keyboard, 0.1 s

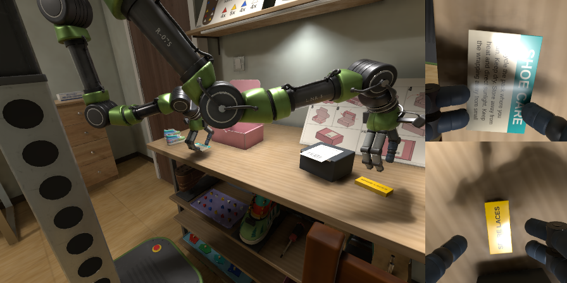R 434 278 477, 7 99 -14, -90 0 -44, 54, tips 0 -36 145, 12 35 147, -12 35 146. L -75 330 793, 1 100 0, 69 -1 72, 42, tips 0 30 129, 12 -30 130, -12 -30 130. Base. Camera 1147, -3 36 93, 100 9 0

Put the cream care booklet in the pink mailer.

L> a2 r6 k2 q6 l2 x15
